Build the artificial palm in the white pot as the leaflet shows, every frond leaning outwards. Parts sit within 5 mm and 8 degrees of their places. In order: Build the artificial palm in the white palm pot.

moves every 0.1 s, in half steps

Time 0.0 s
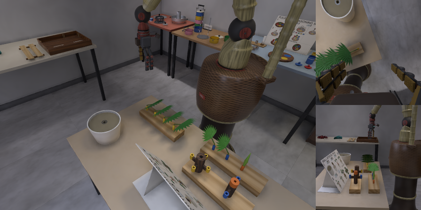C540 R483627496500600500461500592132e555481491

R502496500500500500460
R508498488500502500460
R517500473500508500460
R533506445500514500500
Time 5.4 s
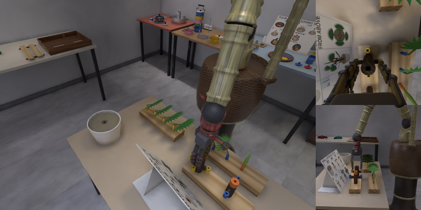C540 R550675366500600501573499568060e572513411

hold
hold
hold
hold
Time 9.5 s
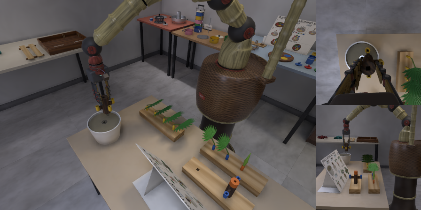C540 R431646436500600501573500569040e518519461

R479516453500508500500
R482522458500506500500
R492514475
R497500492500502502500
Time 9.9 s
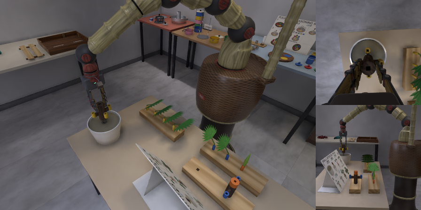C540 R427650428500600501575499566040e515527456

hold
hold
hold
hold
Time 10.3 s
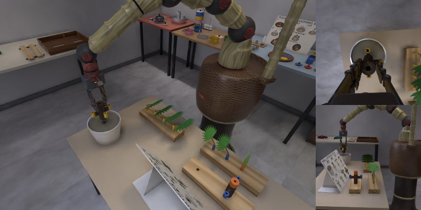C540 R427649429500600501576499566040e515527456

hold
R502500502
R502504502498500500500
R504508501
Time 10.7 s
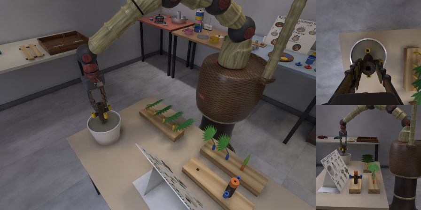C540 R427651429500600501575500566040e515527456

R502506502
R502506502
R502508502
R502508502
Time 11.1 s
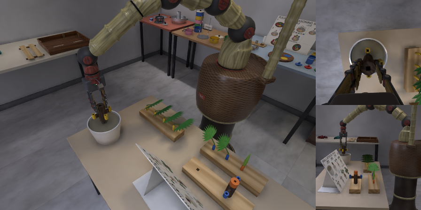C540 R427653429500600501575500566040e515528456

R502506502
R502506502
R502506502
R502508502
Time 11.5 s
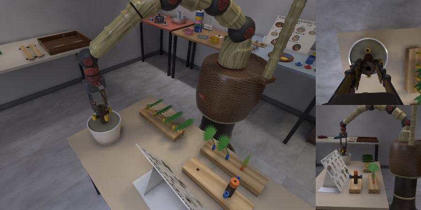C540 R427655429500600501575500566040e514530456

R502508502
R502508502
R502506502
R502506502
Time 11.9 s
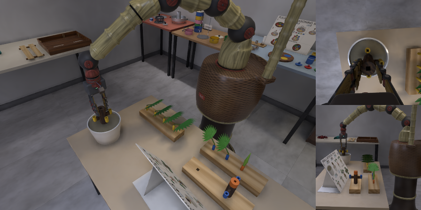C540 R427657429500600501575500566040e514531456

R502506502
hold
R502500502
hold
hold
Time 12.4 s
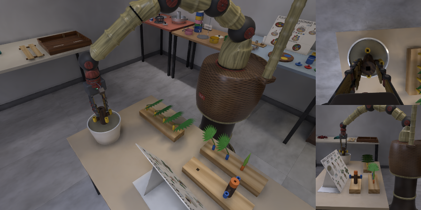C540 R427658429500600501575500566040e513532455

R502498502500500500514
hold
hold
hold
hold
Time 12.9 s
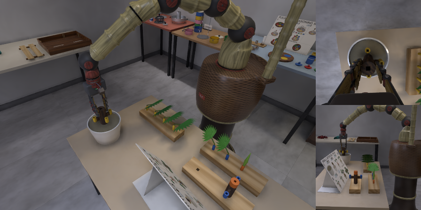C540 R427658429500600501575499566043e513532455

R502492502
R502474502
R503450504500498500500
R510418508500488500500
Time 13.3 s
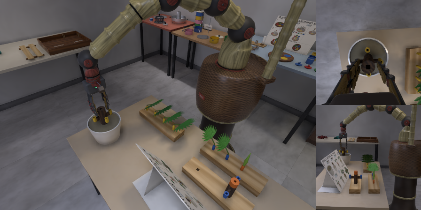C540 R427656429500600501575499566055e514529456

R519398517500474500490
R536404530500446500500
R554428543500422500500
R566462553500402498500
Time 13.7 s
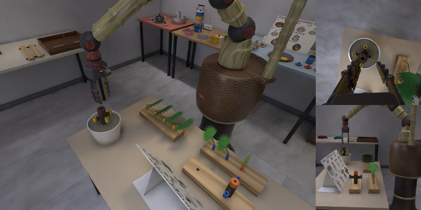C540 R432639433499600501556500583052e522514460

R569484557502394498500
R569504559502390498500
R569514557502390500500
R571522556502390500500
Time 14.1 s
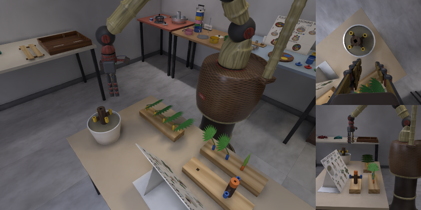C540 R447637445499600500477500597045e530503466

R573530558502390498500
R571536558502390498500
R571540558500390498500
R571544558500390500500
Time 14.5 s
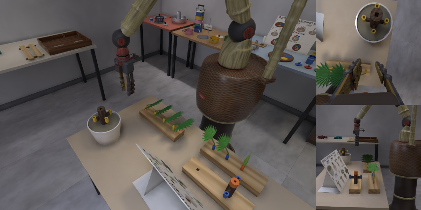C540 R461644456500600500417500555045e534500471

R571548558500390500500
R571552556502390500500
R571558556502390500500
R569562555500394500500
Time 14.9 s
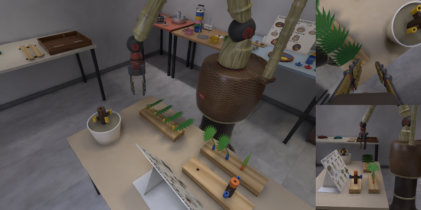C540 R475655467500600500402500483045e536500476

R562564552500402500500
R547556538500426500500
R533546525502452500500
R516524511502476502500
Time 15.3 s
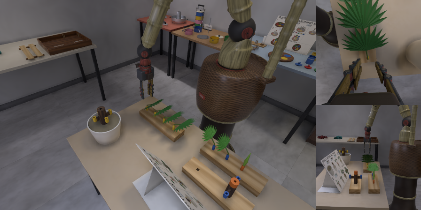C540 R485666474500600499422500437045e534504479

hold
hold
hold
hold
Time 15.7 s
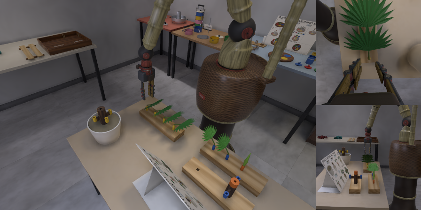C540 R486668475500600500427500432045e534505479

hold
R498514500500500500490
R496532501498498500500
R496560501
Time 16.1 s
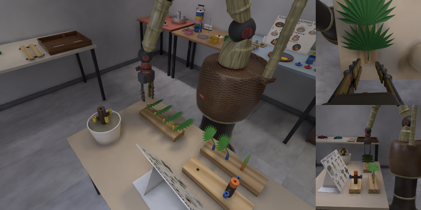C540 R485673475500600500427500431045e531508479

R494576501500498500500
R498582502500498500500
R500574500
R502558502
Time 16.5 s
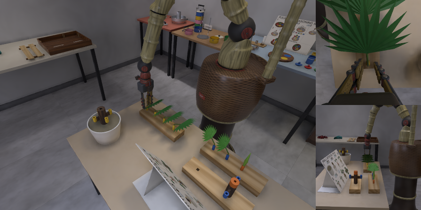C540 R484689475501600500428500431035e523520479

R504542499
R502520500
R502506500
hold
R502496500500500500473
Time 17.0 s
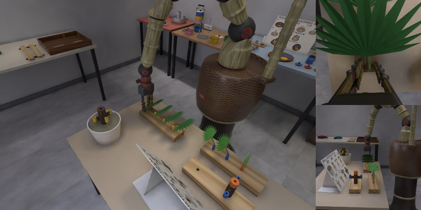C540 R485693476500600500428500431035e521525479

R502496500
hold
hold
hold
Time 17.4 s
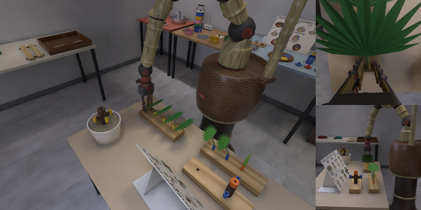C540 R485693476500600500428500431024e521525479

hold
hold
hold
hold
hold
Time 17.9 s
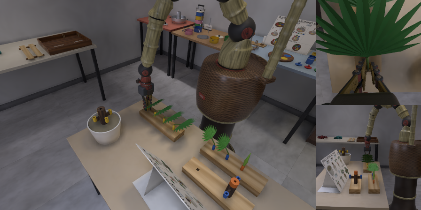C540 R485693476500600500428500431012e521525479

R502496500500500500504
hold
hold
R504496497
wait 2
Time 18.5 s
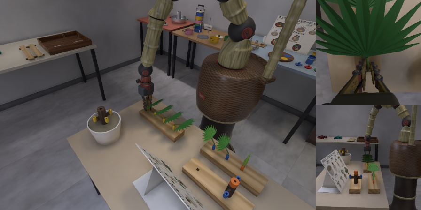C540 R485693475500600500428500431012e521525478

hold
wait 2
R502478500
R502458500
R500432498500502500500
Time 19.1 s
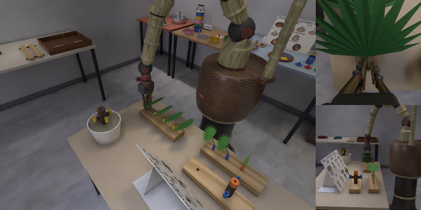C540 R485688475500600500428500431012e523522479

R495418495500506500500
R478400480500516500500
R461390466500528500500
R442388449500540500500
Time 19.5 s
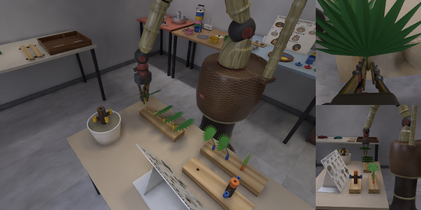C540 R479669471499600500419499441012e530509477

R432398439500548498500
R420410429500556498500
R413420424500560498500
R411428422498564500500
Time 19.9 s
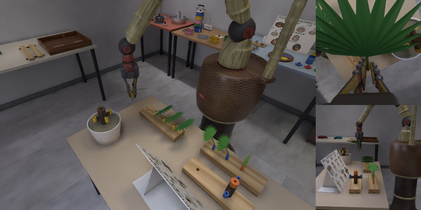C540 R463652457501600501403501476012e532504471

R409434421498566500500
R408442419498568500500
R404450416498570500500
R401460414498570502500
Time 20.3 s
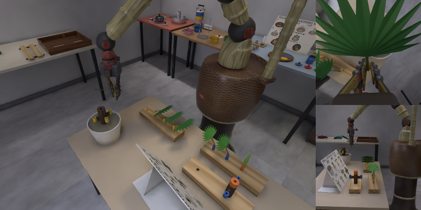C540 R443641441501600500403501524012e527508464

R399468414500572502500
R401482414500572500500
R404496418498570500500
R423520432498556502500
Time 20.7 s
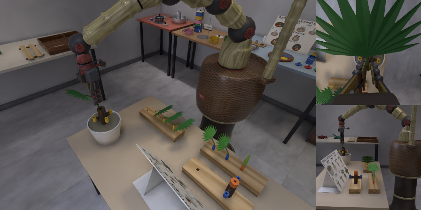C540 R425639426502600501422501562012e516525455

R447540453499540504500
R476550478499522504500
R493546495
R501528504
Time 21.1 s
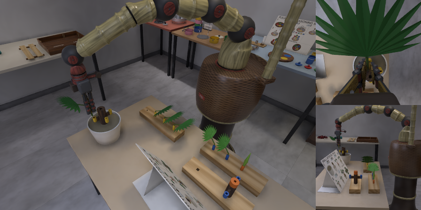C540 R418649419500600500435500576012e511538451

hold
hold
hold
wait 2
R503496504
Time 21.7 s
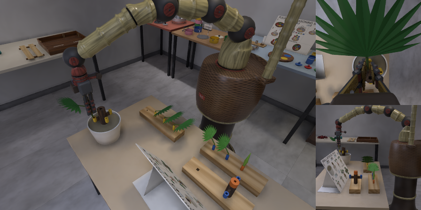C540 R418650419500600500435500576012e511539451

R503496506
hold
hold
hold
R503498506
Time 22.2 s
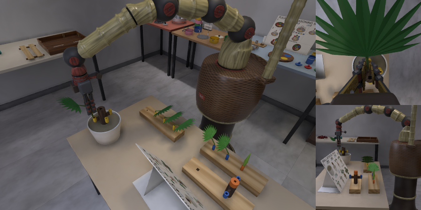C540 R418650420500600500435500576012e511539452

R506498509498500500500
R506500511
R506502511
R506506509
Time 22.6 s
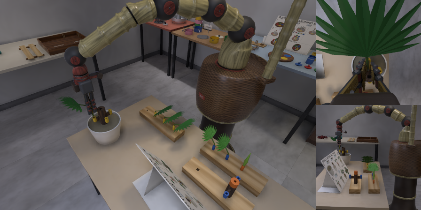C540 R418650421500600499435500576012e511538453

R503508506500500502500
R503508504
R502508502
R502508502
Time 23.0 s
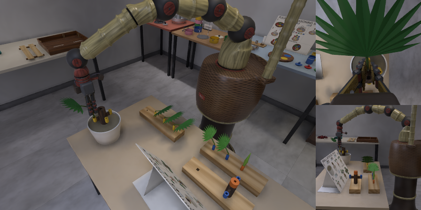C540 R418653422499600500435500576012e511539453

R502508502
R505510503
R502508502
R502508502
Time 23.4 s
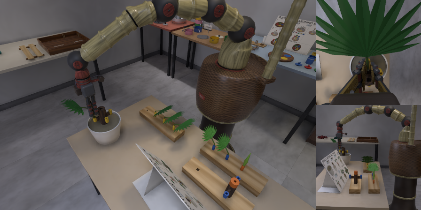C540 R418655422499600500435500576012e510540453

R502508502
R502508502
R502508502
R502508502
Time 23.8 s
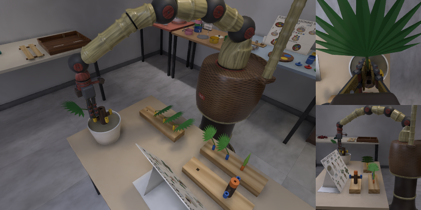C540 R418658422499600500435500576012e510542452

R503508504
R503506504
hold
hold
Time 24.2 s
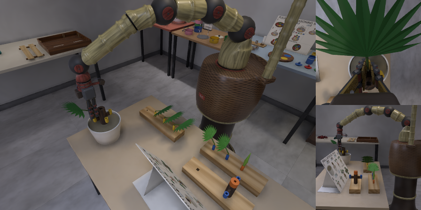C540 R418659422499600499435500576012e510543452

R504498501500500500514
R504496501
hold
hold
hold
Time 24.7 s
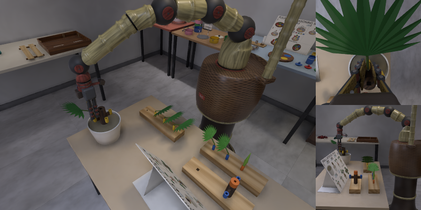C540 R418659422499600499435500576023e510542452

R502492502
R503476504
R503452504
R502418502
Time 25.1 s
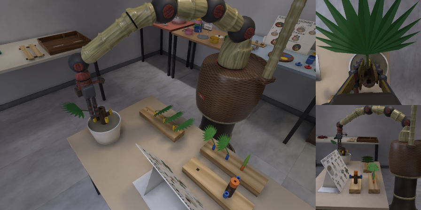C540 R418656422499600500435500576026e510540453

R505394503498498500518
R522384512500488500500
R545392524500476498500
R576420539502458500500
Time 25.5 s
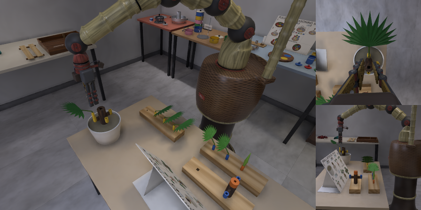C540 R422635423499600499429500570026e517523455

R599452553502444500500
R616488561502434500500
R617508563502432498500
R617530563502432498500
